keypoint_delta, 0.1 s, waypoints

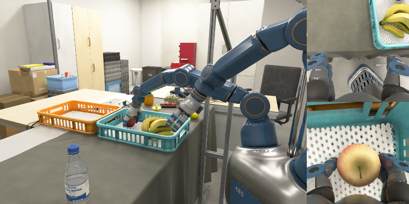R -142 471 1272, -32 92 20, 53 0 85, 74, tips 0 -49 116, 16 49 118, -15 46 118. L 104 295 824, -50 83 25, 44 0 90, 115, tips 0 72 115, 15 -71 117, -15 -71 118. Camera 516, 0 26 96, 100 0 0

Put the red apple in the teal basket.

R500500500493501490506501510t500493500i500505500m500507500 L500500500t500500500i500500500m500500499
